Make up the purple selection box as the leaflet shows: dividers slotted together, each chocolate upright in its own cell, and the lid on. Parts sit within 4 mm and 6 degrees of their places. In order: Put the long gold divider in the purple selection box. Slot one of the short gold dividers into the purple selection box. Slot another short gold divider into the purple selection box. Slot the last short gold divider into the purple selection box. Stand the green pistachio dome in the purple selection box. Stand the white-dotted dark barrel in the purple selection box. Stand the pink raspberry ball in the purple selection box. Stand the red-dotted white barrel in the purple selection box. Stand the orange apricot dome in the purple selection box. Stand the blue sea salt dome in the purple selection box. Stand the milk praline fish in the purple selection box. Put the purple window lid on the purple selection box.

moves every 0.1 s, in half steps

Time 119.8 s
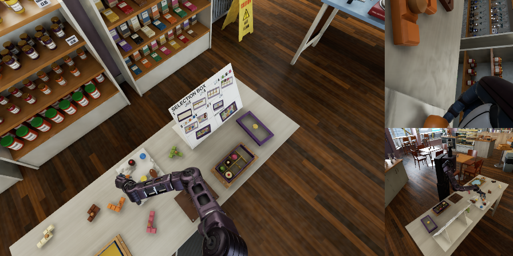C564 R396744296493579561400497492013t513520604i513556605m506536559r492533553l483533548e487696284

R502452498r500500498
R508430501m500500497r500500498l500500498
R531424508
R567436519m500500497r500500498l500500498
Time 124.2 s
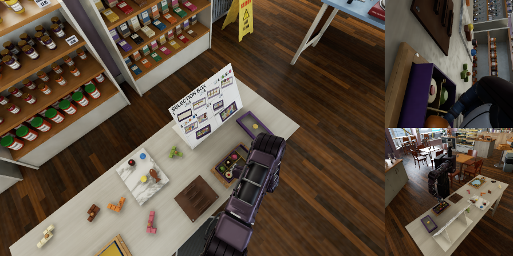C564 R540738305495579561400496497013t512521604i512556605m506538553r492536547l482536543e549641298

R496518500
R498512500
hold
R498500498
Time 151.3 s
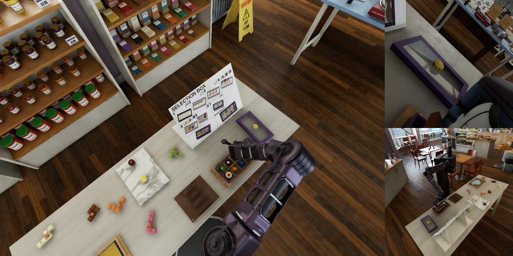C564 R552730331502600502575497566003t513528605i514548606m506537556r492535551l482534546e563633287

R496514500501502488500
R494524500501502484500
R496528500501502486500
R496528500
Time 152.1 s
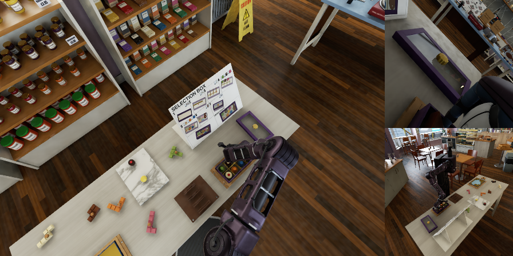C564 R551739331512599503576489564003t513528605i514548606m506537556r492535551l482534546e556641294

R494518496
hold
hold
hold
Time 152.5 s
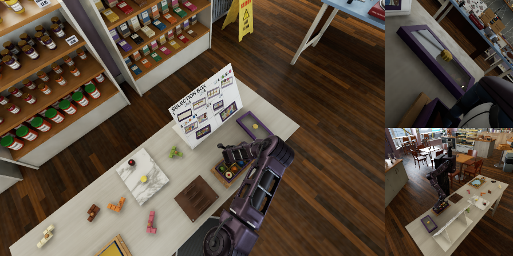C564 R551742331512599503576489564003t513528605i514548606m506537556r492535551l482534546e554642295

Rt499504499i500497499m500500501
Rt500501500i500499500m500500501
Rt500499500i500501500m500500499
R498500498t501497500i500503500m500500499
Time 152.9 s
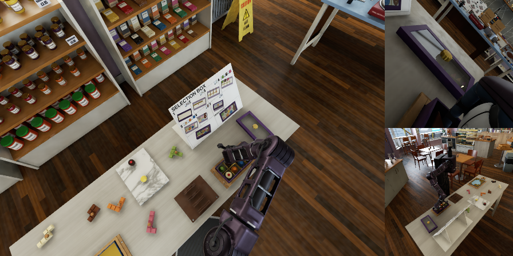C564 R551742331512599503576489564005t513526605i513550606m506537556r492535551l482534546e554642295

hold
Rt500498500
Rt500501500i500502500m500500502r500500501l500500501
Rm500499504r500499502l500499502
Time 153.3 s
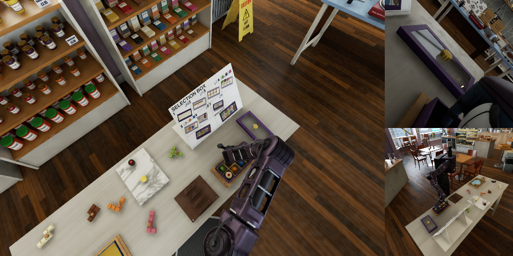C564 R551742330512599503576489564007t513525605i513552606m506537556r492535551l482534546e554642295

Rt499501500m500500504r500498503l501499502
Rm500499503l501499502
Ri499500500m499500502r500500502
Rl500500501
hold
Rl500500501
R498492500m500500501r500500501
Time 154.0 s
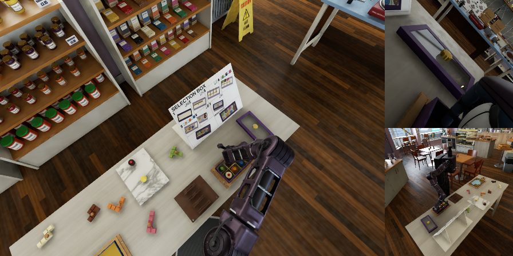C564 R551742330512599503576489564006t512525605i513553606m505536561r492534555l482533549e554642295

R498480500
R498464498
R497452492
R495448484e528474476
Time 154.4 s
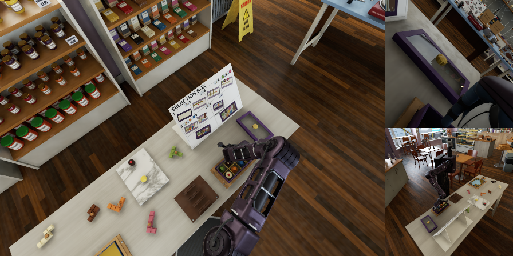C564 R551736330512599503576489564006t512525605i513553606m505536562r492534555l482533550e557639292

R490454469e526478476
R487466463e522484480
R487482463
R490494473
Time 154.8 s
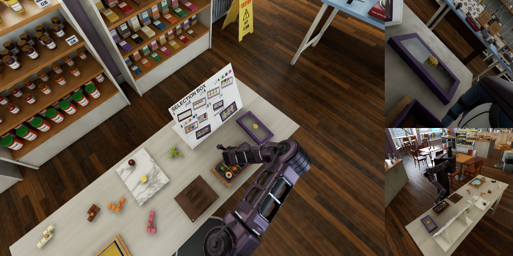C564 R549729324512599503576489564006t512525605i513553606m505536562r492534555l482533550e562635288

hold
hold
R498498498
hold
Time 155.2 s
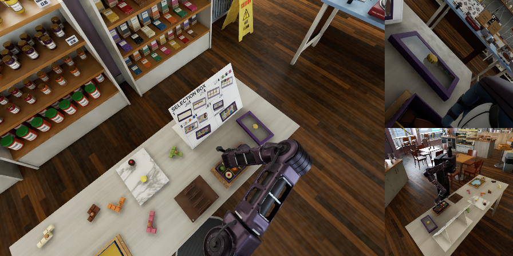C564 R548729323512599503576489564006t512525605i513553606m505536562r492534555l482533550e562635288

Ri500501500
Rt512506499i500511501m500500505r500500501
Rt532519493i500532498m499509527r499500514l500498504
Rt540534480i502552487m498545542r496522541l497506524
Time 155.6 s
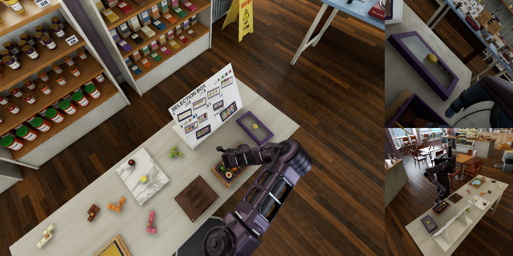C564 R548729322512599503576489564007t527532604i513566607m505536572r492533560l482532551e562635288

Rt529544468i507550479m498582523r494566538l489535537
Rt503545463i505533480m500580494r494582511l482564519
Rt492529476i507514489r497563485l487562496
Rt493512490i504506495m501509493r500520490l496528491
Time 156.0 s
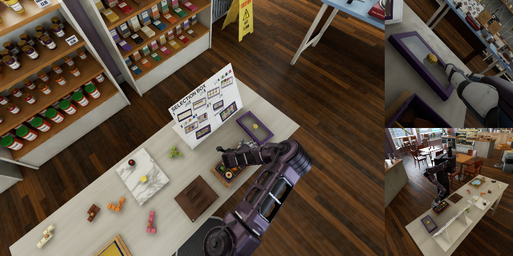C564 R548729322512599503576489564025t553583565i519617585m503624591r485612590l466590582e562635288

Rt500499501i500493507m500496503r500503498l500507495
Rt498488509i493468521m499462516r501483510l501495504
Rt490476511i493441523m500426500r503442508l505471510
Rt479467506i496437511m502424469r506423479l512442495
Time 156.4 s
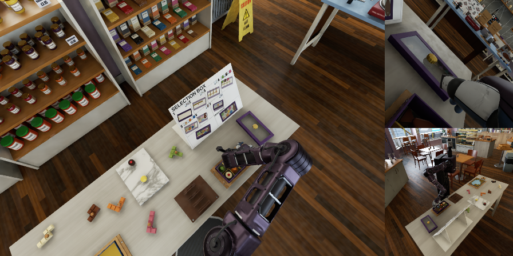C564 R548729322512599503576489564000t543569574i514574608m503563601r487573600l471576587e562635288

Rt473466496i499458501m502455461r505443458l513445471
Rt480475493r503478462l504469467
Ri500494498l504493480
Rm500499495r500500495l503500494
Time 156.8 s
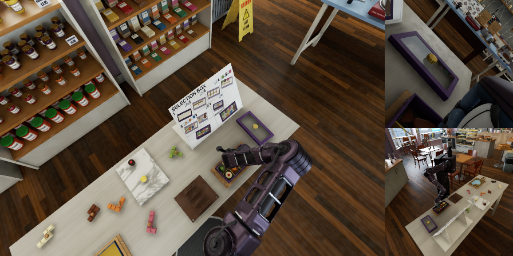C564 R548729322512599503576489564000t520538568i514542605m505537566r492534557l480532554e562635288

R496500500500502500500r500500498l501500496
R490502499502506498500t499499500l501501496
R482504499504512496500t499499500m500500499
R474506498508518495500
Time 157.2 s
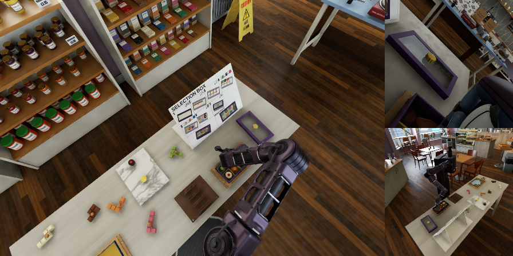C564 R547730322513599504579487560000t519537568i515539604m505536563r492534556l481533550e561636289

R470508500511524493500t499500500i500501501e457522535
R474506502511522493500e447510538
R478506500506516494500e447502534
R480506499504512496500e452498528
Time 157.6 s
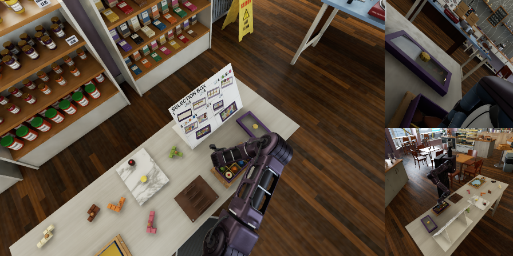C564 R542731323518598507585481549000t518537568i515540604m505536563r492534556l481533550e552638296

R482504499504512496500e456498525
R484506497504512496500e456504523
R484506497504512494500e458504521
R482508497504514494500e456506521
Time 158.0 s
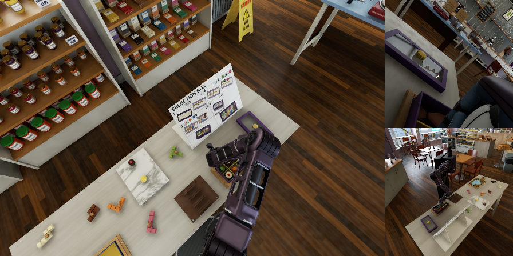C564 R539732323521597509588477541000t518537568i515540605m505536563r492534556l481533550e544639300

R480508497504514496500e452504520
R480510497502512496500e452508518
R484518499502508498500e467516514
R490528499500504498500e485530509
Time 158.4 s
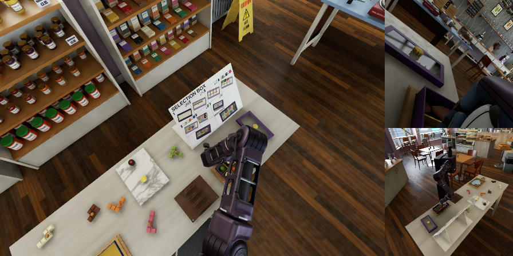C564 R536735323524597509591474533000t518537568i515540605m505536563r492534556l481533550e536640304

R496530500500502500500e496530504
R500526498
R498520498
R498514498500500502500
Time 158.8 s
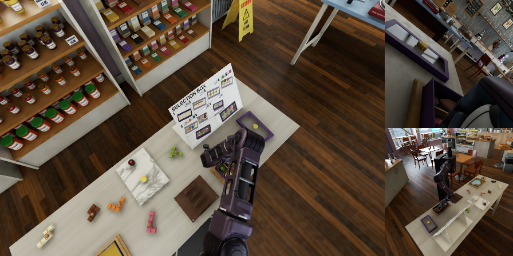C564 R536740323524597509591474533000t518537568i515540605m505536563r492534556l481533550e535646304

R502508498
R506502498500500500500
R508500497
R506500496
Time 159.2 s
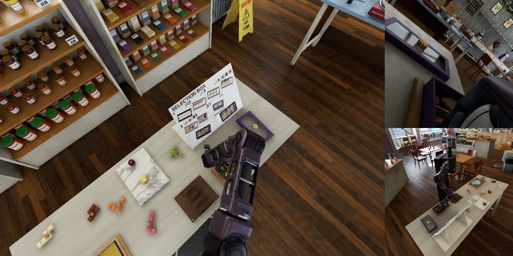C564 R537741323524597508591474533000t518537568i515540605m505536563r492534556l481533550e536646304

hold
hold
R500494498
R500490498
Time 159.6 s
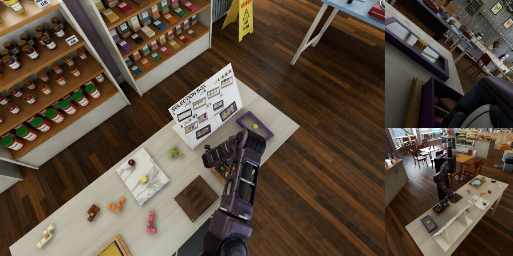C564 R538741323524597508591474533000t518537568i515540605m505536563r492534556l481533550e536646304

R498484498
R498478500
R498468500e494468500
R498460498e500462498
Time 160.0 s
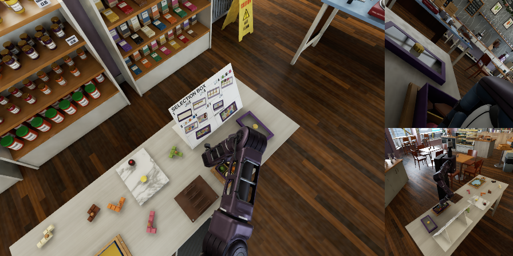C564 R538736323524597508591475533000t518537568i515540605m505536563r492534556l481533550e536642304

R498456498e502464496
R500460498e502466496
R500474498
hold
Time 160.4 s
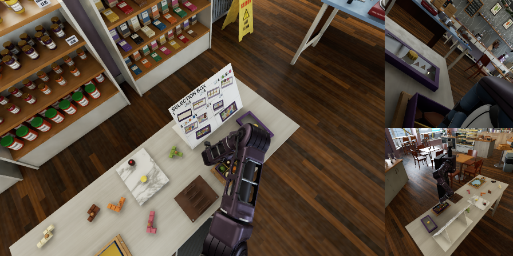C564 R538730323524597508591475533000t518537568i515540605m505536563r492534556l481533550e536635303

hold
hold
Rt500500502i500503501
Rt499499515i498515503
Rt497484532i497531503
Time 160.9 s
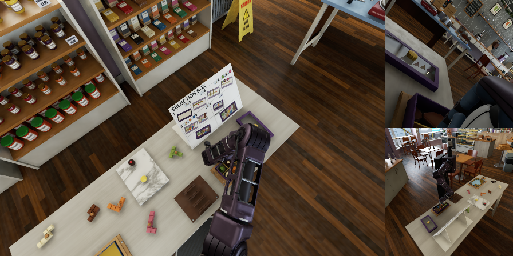C564 R538730323524597508591474533000t518537572i514545606m505536563r492534556l481533550e536635303

Rt496464533i498540499
Rt496456519i500533496l501500500
Rt498470505
Rt499486498
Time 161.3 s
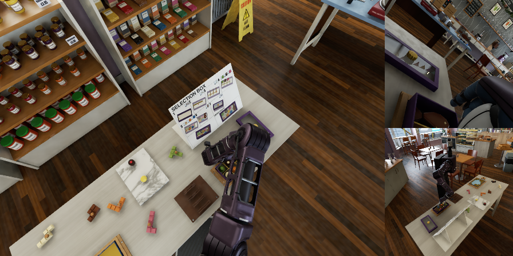C564 R538730323524597508591474533054t513495605i513587604m505536563r492534556l482533550e536635303

Rt500494498
hold
R502496506498498500500t500514501i500489502
R504492520494494500500t500517501i500489501e482480503
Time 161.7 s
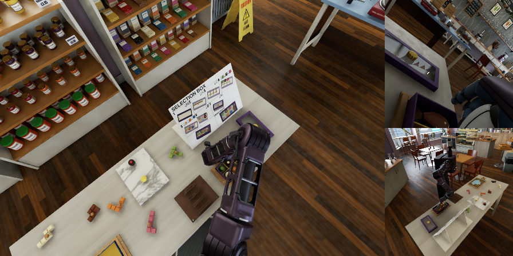C564 R538730323524597508591475533055t513493604i513586605m505536563r492534556l482533550e536635303

R511486537490488499500t500515501i500486501e468464504
R514482551484482497500t500506500i500489500
R519478564480476497500i500498500
R525480568476472496500t500510499i500494500m500500499r500500499e500482496
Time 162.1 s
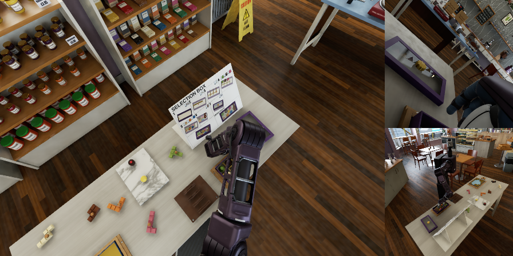C564 R540727330525597503587476543034t513507605i513571606m505536563r492534556l482533550e531629303

R531484567476468494500t500504500i500496500m501500500r500501500
R533490563479466492500r500501500
R532494557481466491500t500507499i500492499m500500499
R532496551481466491500t500499500i500499500m499500500r500499500
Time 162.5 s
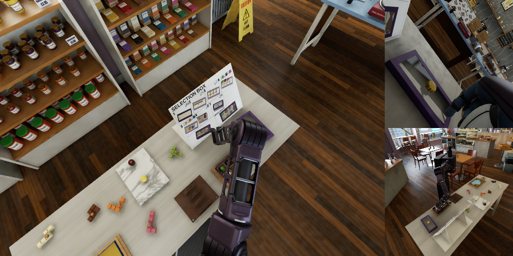C564 R546725343529596493575482563027t513512604i513567606m506536562r492534555l482533550e532628303

R533500547481464491500i500502500
R535504543483464489500m500500501
R537506539485464489500
R537510535487464487500
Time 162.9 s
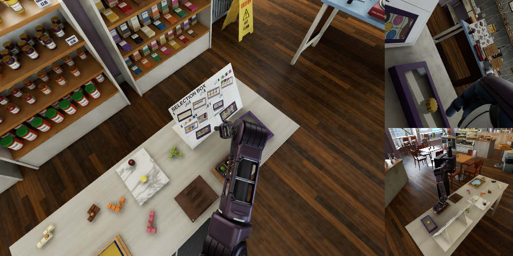C564 R554726353538592489555487583028t513512604i513567605m505536563r492533555l482533550e533630303

R538510533489462487500
R538512531489464487500
R538514527489464487500
R538516525491464487500
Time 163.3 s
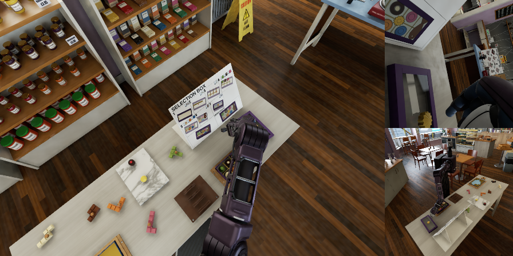C564 R562728360548587491532491594028t513511604i513567605m505536563r492533555l482533550e536635303

R538518523493462485500
R538520523495462486500
R537520519495464486500
R533518515495468488500
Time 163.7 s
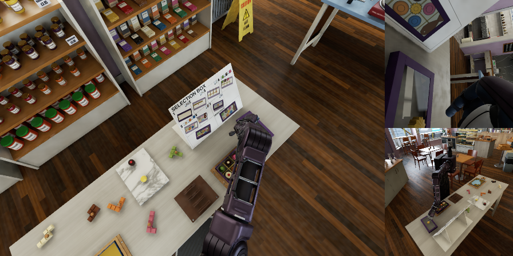C564 R570732365557582500507494600028t513511604i513567605m505536563r492533555l482533550e540641302

R527514510497474490500
R522510506499480492500
R514506503500486496500
hold
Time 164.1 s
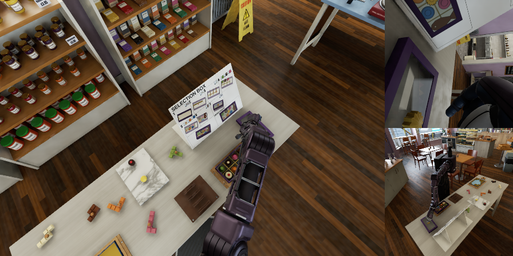C564 R575734367561579507493497600028t513511604i513567605m505536563r492533555l482533550e543645301

hold
R498498498
hold
R498500498
R496514502
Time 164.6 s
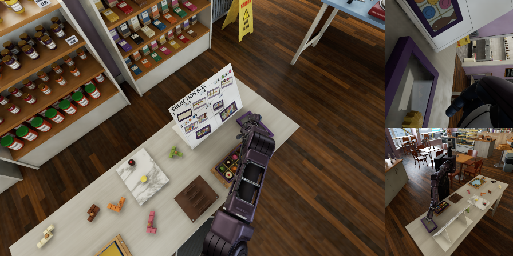C564 R575735367561579508492496600028t513511604i513567605m505536563r492533555l482533550e543646301

R496528504500498500500
R498538502
R498536500
R498534498
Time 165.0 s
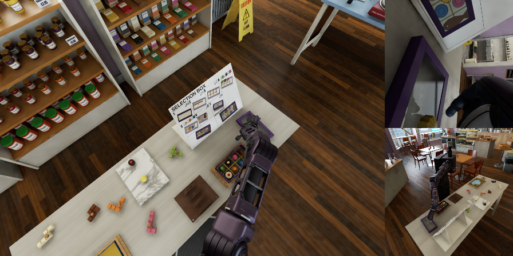C564 R575740368561579508491497600028t513511604i513567605m505536563r492533555l482533550e548654298

R498528498
R498518498
hold
hold
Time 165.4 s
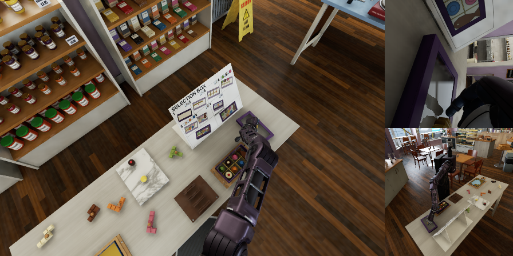C564 R575745368561579508491496600028t512511604i513567605m505536563r492533555l482533550e549660296

Rt501501500
hold
Rt501506500i500495500
hold
Ri500495500
Rt501504500i500495500
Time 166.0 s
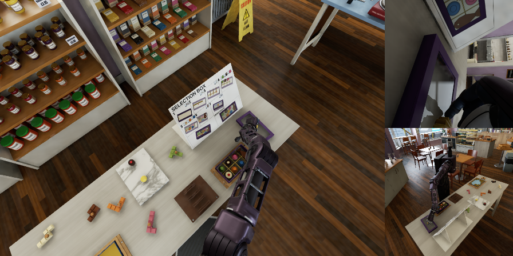C564 R575745368561579508491496600022t511515604i513563605m505536563r492533555l482533550e549660296

Rt502504500i500495500
Rt502504500i500495500
Rt502505500i500494500
Rt501505500i499499500
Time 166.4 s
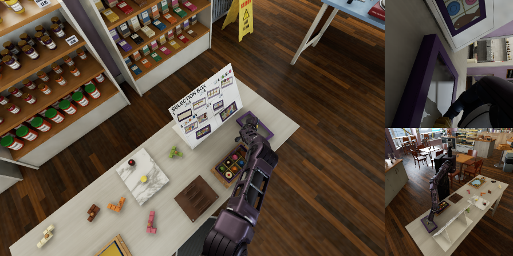C564 R575745368561579508491496600018t511517605i513559606m505536563r492533555l482533550e549660296

Rt501505500i500500499
Rt501501500i500496499
Rt502507499i501488498m500500499r500501499
Rt502514497i502482496m500500497r500500498l500500498
Rt503519495i503479494r500500497
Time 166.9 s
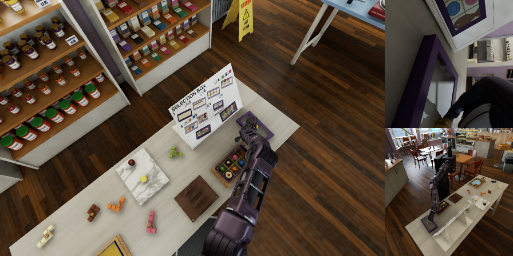C564 R575745368561579508491496600015t511519605i512556606m505536561r492534555l482533549e549660296

Rt503517496i503484495m500500497l501500498
R498490496t503511497i502490497m500500497r500500498l501501498
R498476496t502509498i501491498r500500498
R498454498m500500497r500500498l500500498
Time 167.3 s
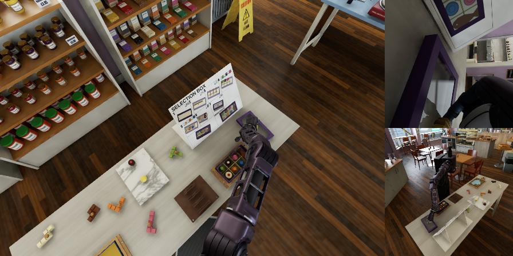C564 R575745368561579508491496600015t512519605i513556606m505536558r492533552l483534547e549658297

R496436498r500500498l500500498
R488424495500494500500t500510498m500500497r500500498
R477420490500486500500t500512497i502488496r500501498l500501498
R467426483500476498500t500514497i502486496m500501498
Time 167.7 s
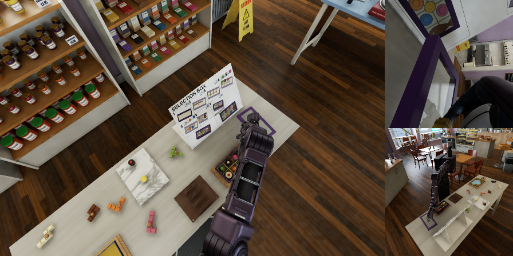C564 R573731368561579512486496599015t512519604i512556606m505536554r492534549l482534544e541641302

R460444477500468500500t501516496i503485495r500501499
R454464474500462500500t502518496i503483495m500501499r500501499l500501499
R452476474498458500500t502519495i503482494
R452482474498456500500e505468490
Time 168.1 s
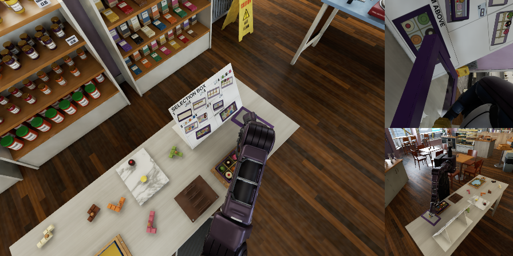C564 R566723364557579524467496594015t512519604i513556606m505538553r492535548l482535543e539629301

R452484472500456500500r499501499
R452486468500456500500
R454488466500456500500
R459490463500458500500
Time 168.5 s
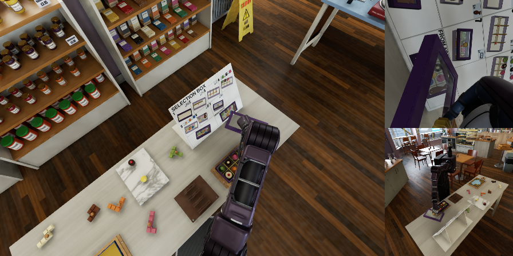C564 R557720360549578539441497581015t512519604i513556606m505538553r491536547l482535543e540624299

R461492461500458500500
R463494459500456500500
R465498457500456500500
R469502454500456500500e500500500
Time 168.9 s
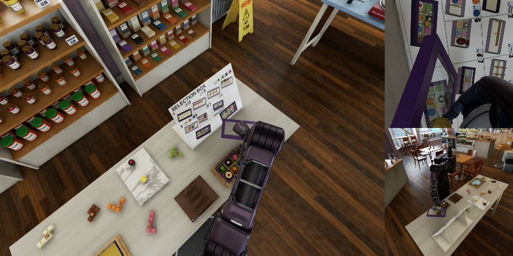C564 R549719352534578552419497558015t512519604i513556606m505538553r491536547l482535543e541621298

R472504450500458500500
R474506444500458500500
R476508440500458500500
R481512436500456502500
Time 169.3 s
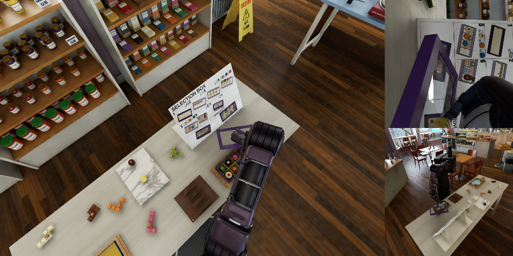C564 R543720342519578559406497533015t512519604i513556606m505538553r491536547l482535543e541622298

R485516433498456500500
R489520429498458500500
R494522425500458500500
R498526422500460500500
